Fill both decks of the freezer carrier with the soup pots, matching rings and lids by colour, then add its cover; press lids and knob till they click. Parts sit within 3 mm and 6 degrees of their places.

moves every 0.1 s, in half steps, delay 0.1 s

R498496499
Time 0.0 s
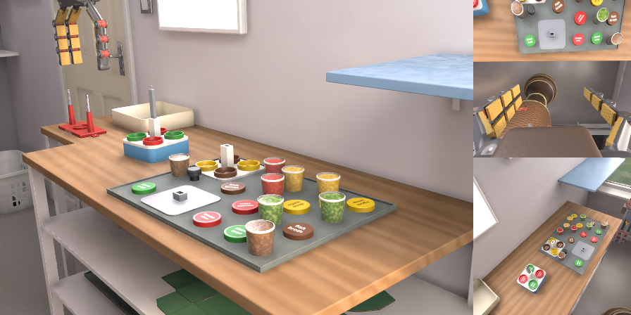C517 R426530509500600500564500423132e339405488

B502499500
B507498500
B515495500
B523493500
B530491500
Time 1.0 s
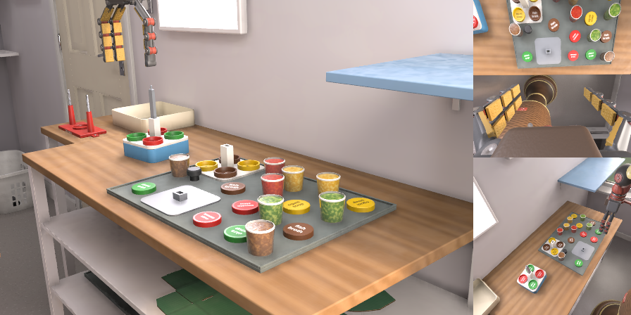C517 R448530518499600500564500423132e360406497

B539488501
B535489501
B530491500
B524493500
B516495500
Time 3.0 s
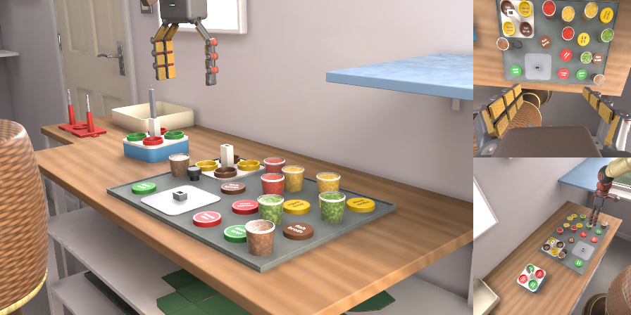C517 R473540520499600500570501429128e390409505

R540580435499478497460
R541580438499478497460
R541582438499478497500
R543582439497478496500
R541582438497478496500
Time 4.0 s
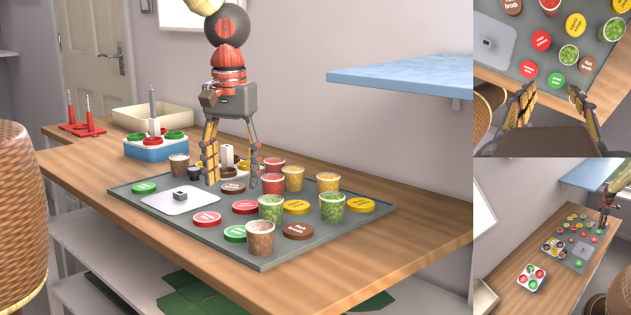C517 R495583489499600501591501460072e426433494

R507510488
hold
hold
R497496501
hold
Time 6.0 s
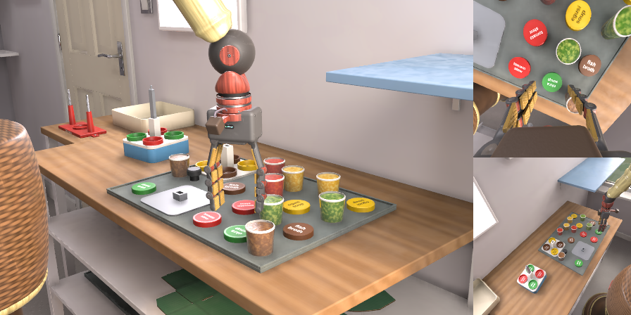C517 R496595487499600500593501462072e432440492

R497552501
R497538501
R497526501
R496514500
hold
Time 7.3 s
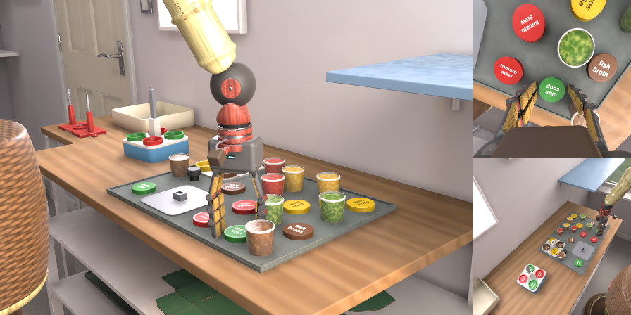C517 R496607486500600500593501462071e439449492

R497496501498500499460
R496496503500500500490
R497496501501500498490
R498496499501500498490
hold
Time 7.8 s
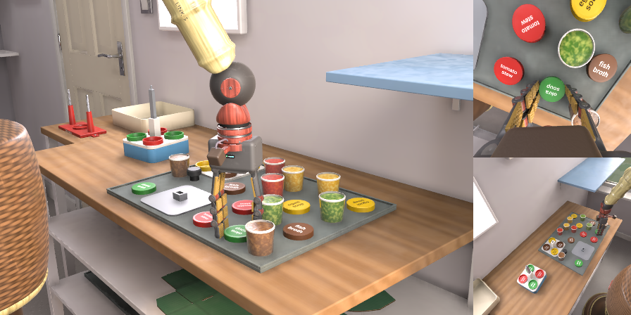C517 R496607487500600500593500462058e439449492

hold
R497486501
R499466502
R503438506500500500500
R511416513
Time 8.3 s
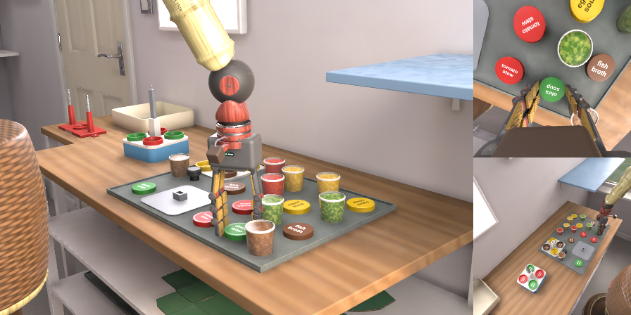C517 R496604487500600500593500462058e437447492

R523410524500506500500
R533422532500514500500
R540442540501524503500
R543458542502532501500
R543470542500536500500
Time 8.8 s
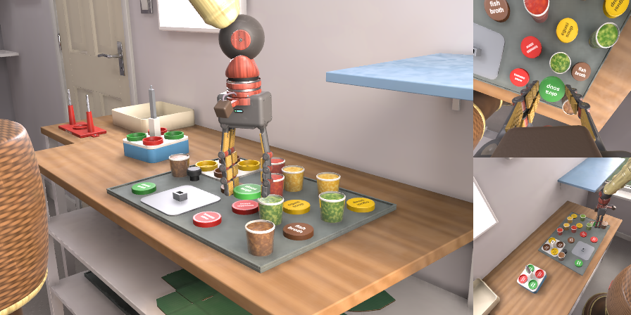C517 R503586493500600500589500454058e432439496

R543476542501536498500
R538482539500534500500
R530488532500528500500
R519492520501518498500
R507494508
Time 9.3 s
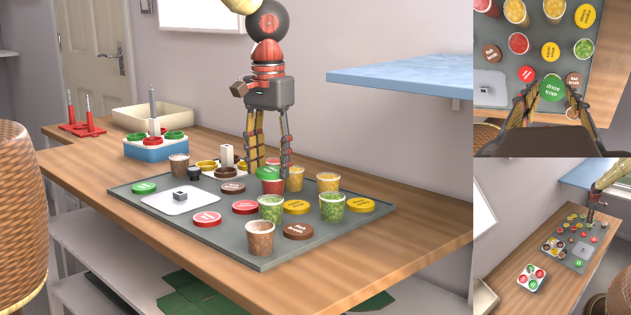C517 R514581503499600499572500430058e436441501

hold
hold
hold
hold
hold
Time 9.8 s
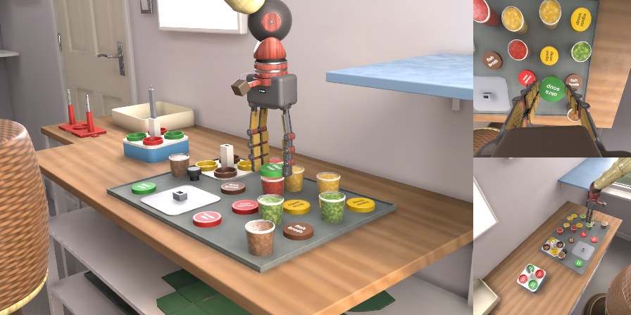C517 R515581504500600500569500428058e436441502

hold
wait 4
R493512496
R489528492
R483544489
R487548491
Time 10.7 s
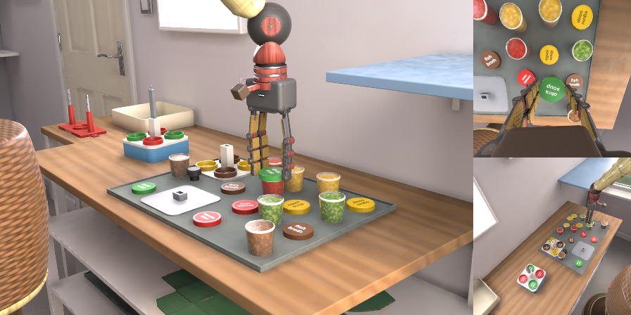C517 R514584503500600500569500428058e437442501

R490542492
R495532497
R498518499
R496514500
R497506501
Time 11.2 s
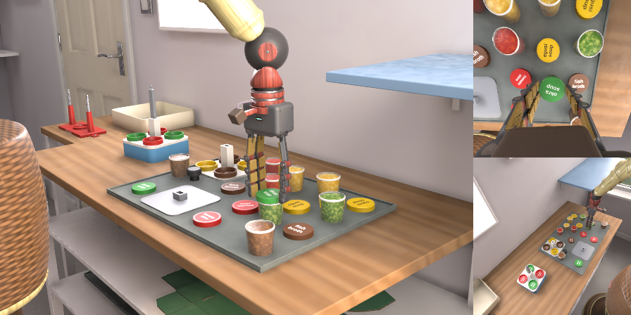C517 R513594502500600500569500428058e440448500

hold
R497496501
hold
hold
R497506501
R497516501
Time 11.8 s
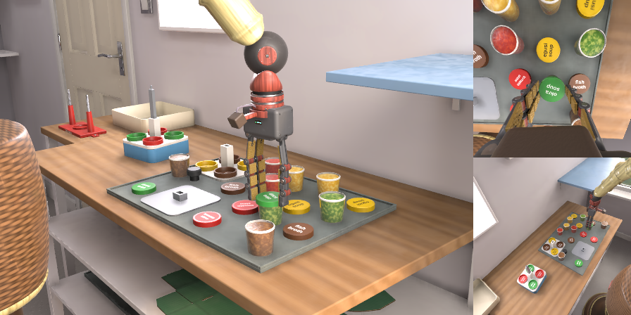C517 R513595502500600500569500428058e440448501

R497524501
R496534500
R496534500
hold
hold
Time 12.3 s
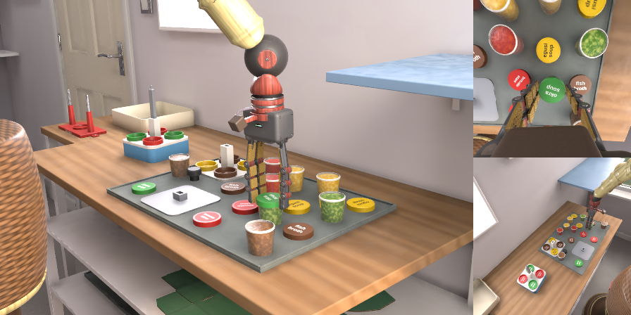C517 R513597502500600501570500428058e442451500

hold
R496508500
R496492500
R496466500
R497440501
R498424504
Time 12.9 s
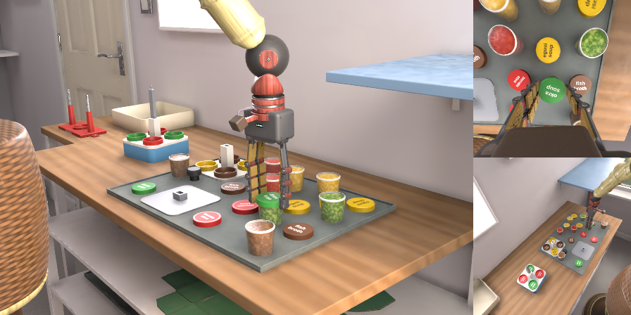C517 R513596502500600500569500428057e441449501

R499434506
R504454509
R510470510
R508484507
hold
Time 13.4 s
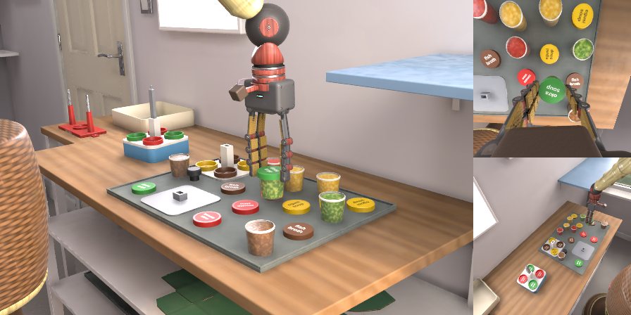C517 R514582503500600500569500428057e436442501

hold
hold
hold
hold
hold
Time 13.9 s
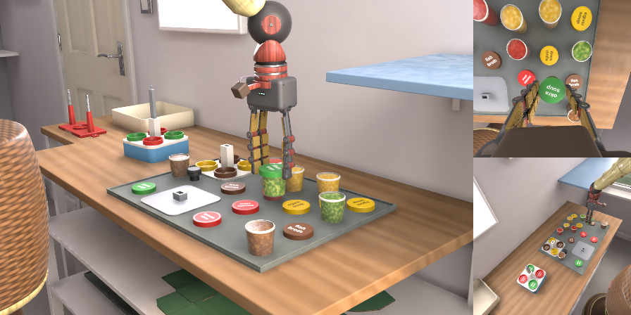C517 R515582504500600500569500428057e436442501

R483494518
R468490537
R447486562
R436482579500502500500
R429482589
R426482589
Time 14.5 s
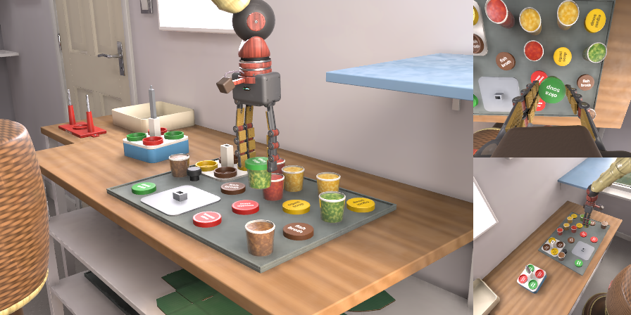C517 R506580515501600500569499428057e431437507

R426482589
R425482591501502503500
R427482592
R427482592
R427482592502502501500
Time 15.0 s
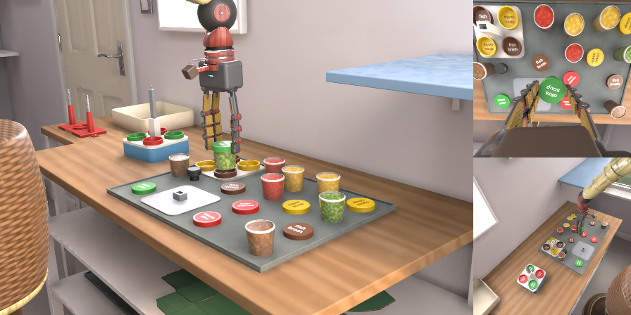C517 R488577538500600499568499427057e419429518

R425482591
R425482591
R425484591
R427482592
R428482590502502501500
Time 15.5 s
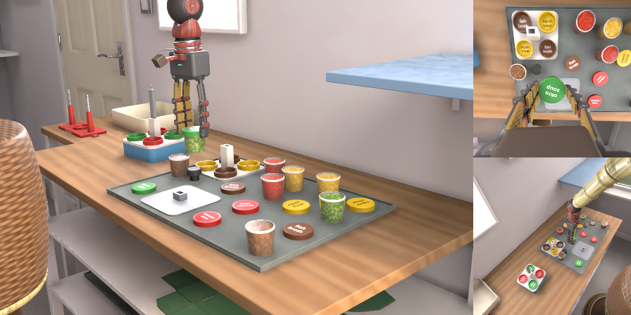C517 R470573561501600499567499426057e408425528

R428482590
R428484590
R428482590
R428482590504502502500
R428482590
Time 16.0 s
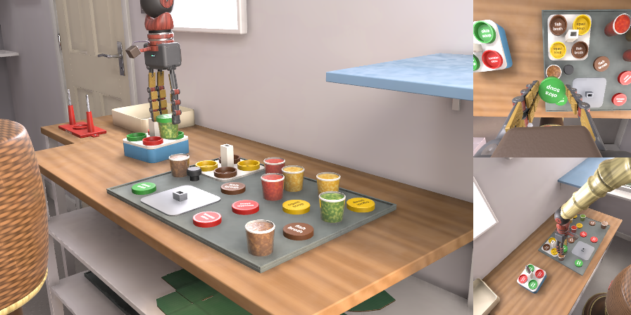C517 R452570584501600499567499425057e398422538

R428482590
R429482591
R431484592501502503500
R437488598
R442492601
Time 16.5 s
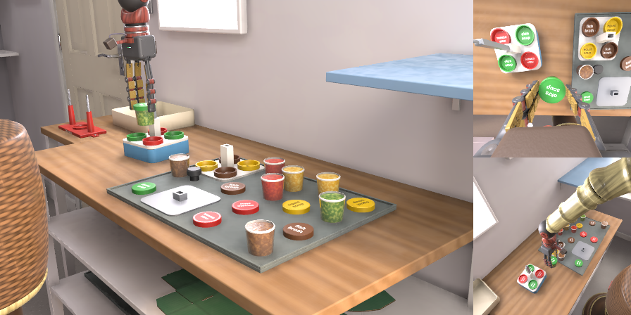C517 R433566607501600500565499424057e389422547

R452498604502502501500
R458504605
R468508596
R477508583
R487506561
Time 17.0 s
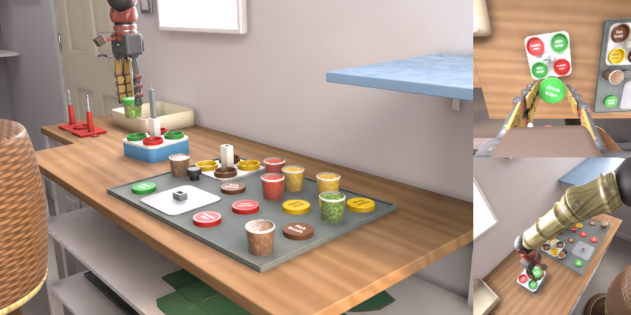C517 R421567633500600499564499424057e385429562

R493502542
R498500520
R500498504
hold
hold
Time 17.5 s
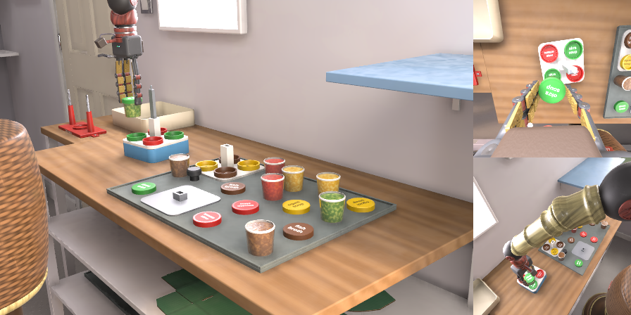C517 R420569643500600500564500424057e385434568

hold
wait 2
R502496496
R503496495
hold
hold
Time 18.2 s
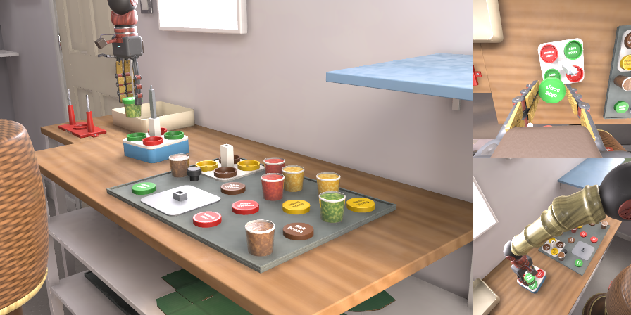C517 R420569643500600500564500424057e385434568

hold
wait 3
R501514498
R501536498
R502556496
R501558498
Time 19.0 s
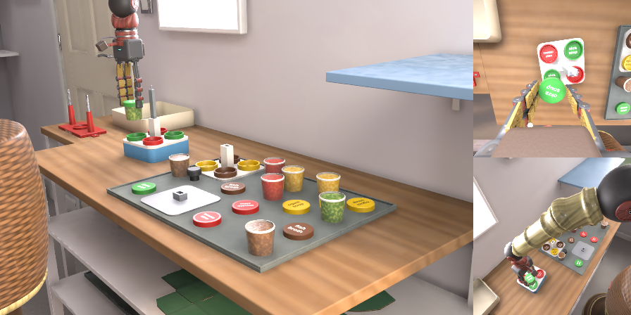C517 R420573643500600500564500424057e386436569

R499548497
R499534497
R500524496
R500520496
R499512497
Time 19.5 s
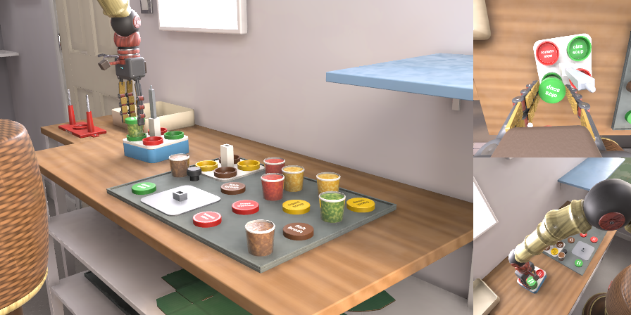C517 R420585643500600500564500424057e388442574

hold
hold
R499500497500500500514
hold
hold
hold
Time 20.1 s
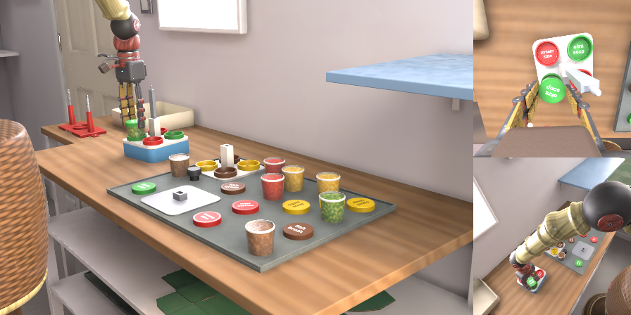C517 R420586643501600500564500423057e388443574

hold
hold
hold
hold
R500484496
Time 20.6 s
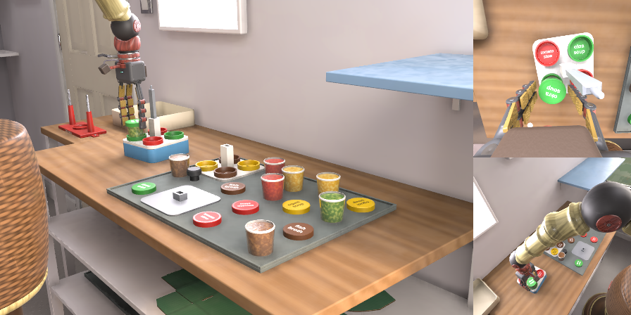C517 R420587643500600500564500424071e388443575

R500466496
R504438489
R509416475
R519414453
R528430429
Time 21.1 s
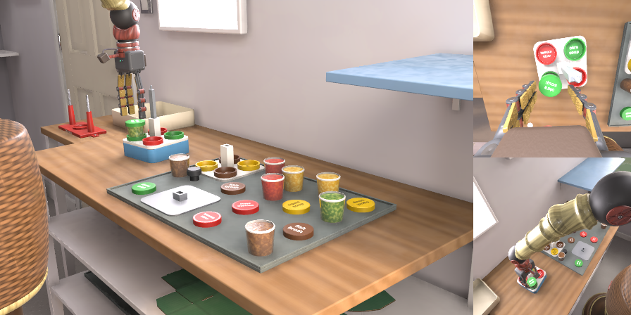C517 R421577641501600500564500424071e387437569

R538458409
R543484401
R545506397
R544514394
R544516394
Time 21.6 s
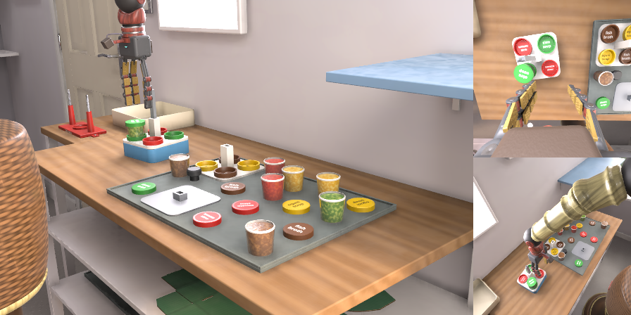C517 R430568620500600501564501423071e389427554

R544516394
R544516394
R544518394
R544516394
R544516394
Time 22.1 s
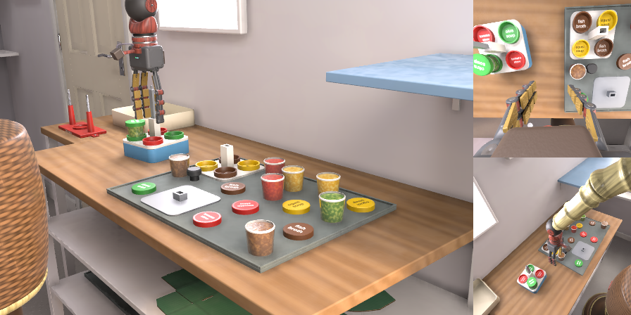C517 R442573594500600501564501423071e395424543

R544516394
R544516394
R543518396
R545518397
R546516395
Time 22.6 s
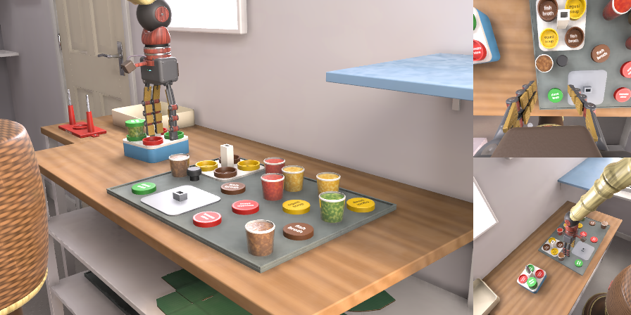C517 R453578568500600501564501424071e401424532

R546516395
R544516394
R543518396
R545516397
R545516397
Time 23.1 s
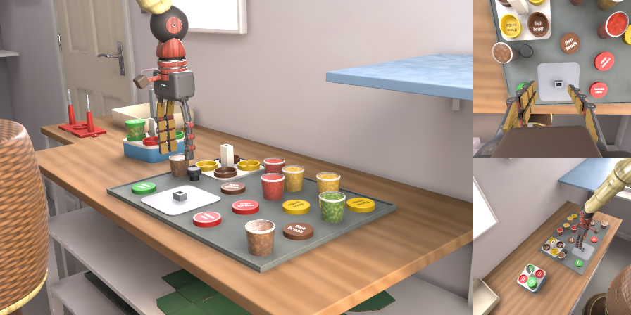C517 R464583542499600501564501424071e410426520

R545516397
R545516397
R541516404
R536512415
R529508434
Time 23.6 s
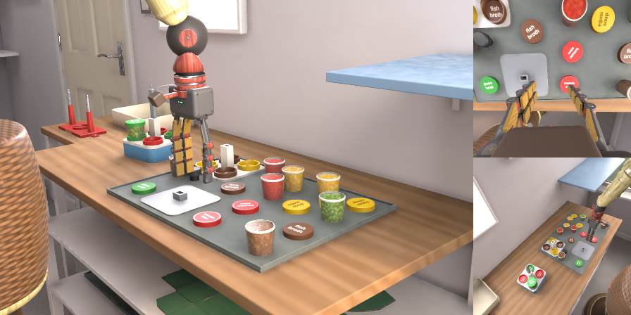C517 R475588516499600501565502424071e419430508

R522504452
R513502473
R504500489
hold
hold
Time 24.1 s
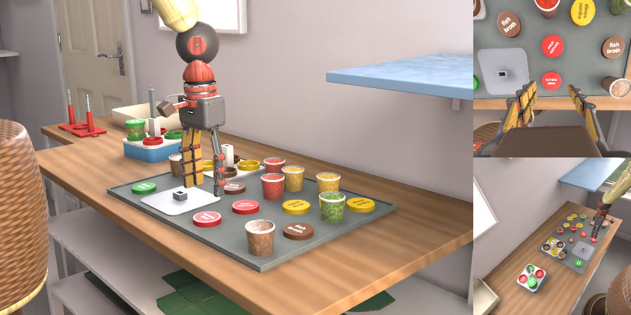C517 R480590505500600501564501424071e422433502

hold
hold
R496496500
R495496502
hold
hold
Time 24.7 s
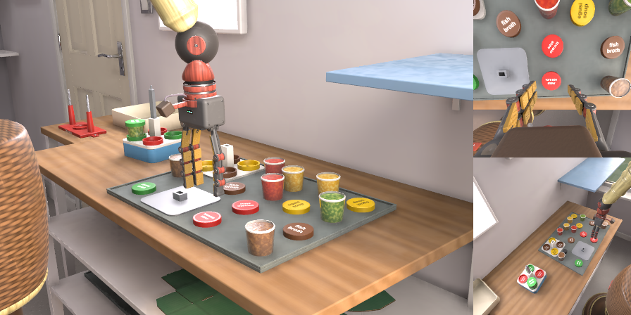C517 R480590505500600500564500424071e422433502

hold
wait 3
R496512503
R497530505
R496550503
R499556502
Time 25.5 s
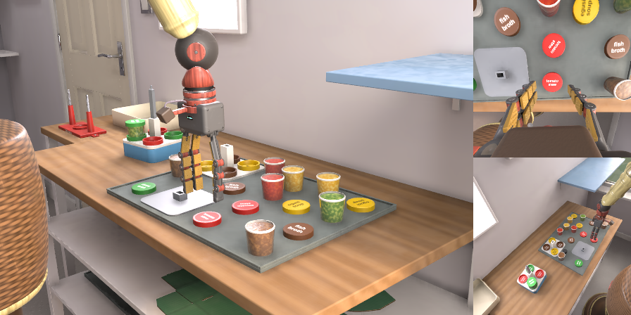C517 R480594506500600500564501424071e424435503

R497552501
R496540500
R498526499
R498520499
R497510501
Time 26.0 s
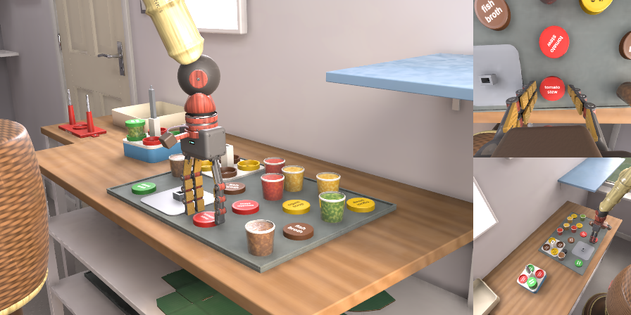C517 R480605506500600500564501424071e431443503

R496504500
hold
hold
R497496501500502500460
R497496501500502500460
R497496501498500499460
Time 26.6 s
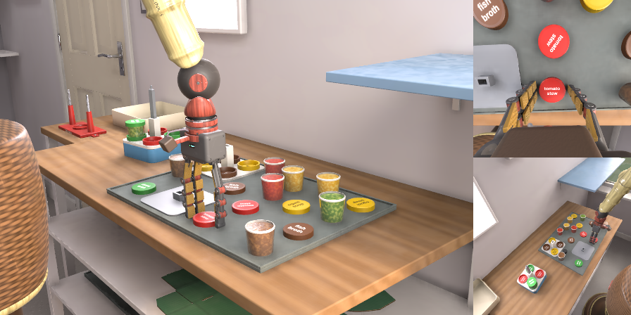C517 R480607506500600500564500423071e432444503

hold
R497496501500500500460
R498498499500500500460
R498498499500500500490
R497498501500500500490
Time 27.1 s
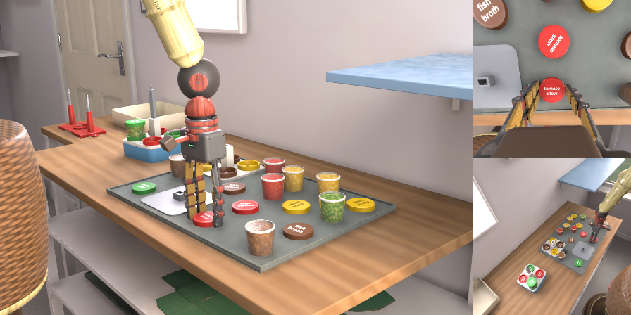C517 R480607506500600500564500423058e431444503

R497498501500500500490
hold
R499488502
R501468503
R516450516
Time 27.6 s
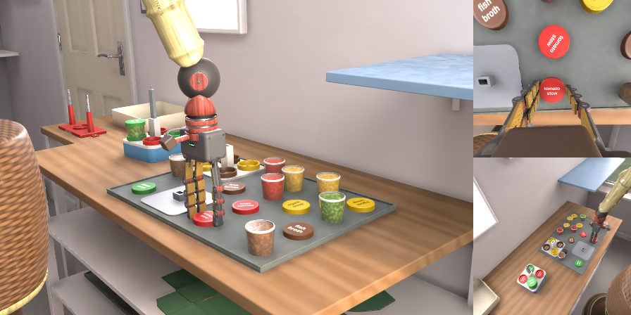C517 R480606506500600500564500423058e431444504

R536438534
R559440551
R569446561
R575454564
R576458565
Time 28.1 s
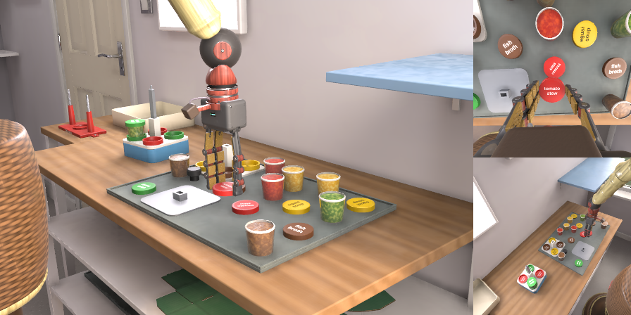C517 R493592517499600499564500423058e429439508

R575460566
R575460566
R569462561
R560468553
R546474541
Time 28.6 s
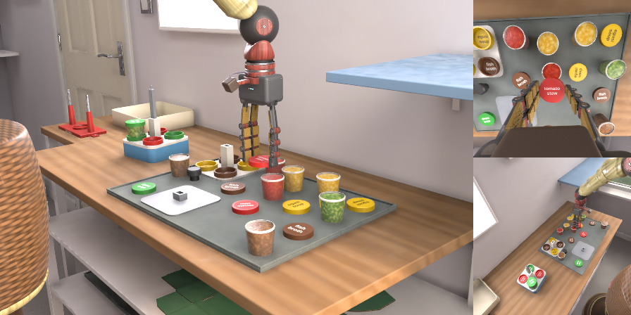C517 R512584533499600499564500423058e435443516

R534480530
R518486517
R507492508
hold
R496498500501500498500
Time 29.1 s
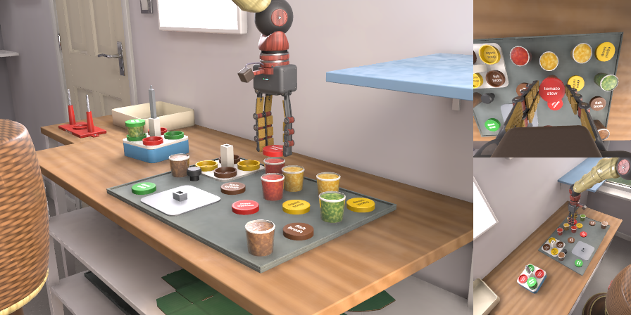C517 R519581538500600500564500423058e437446519

hold
hold
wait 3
R493510496
R489526492
R485544490
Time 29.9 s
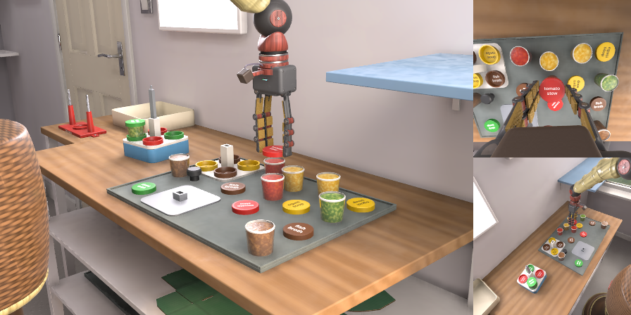C517 R518581538500600500564500423058e437446519

R489548492
R491542495
R495530497
R496520500
R496514500
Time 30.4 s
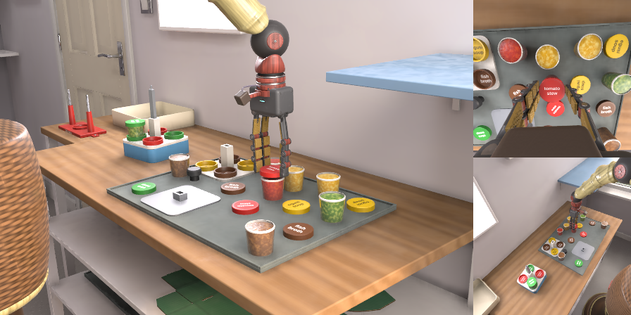C517 R517592536500600500564500423058e440451519

hold
hold
hold
R497506501
R497518501
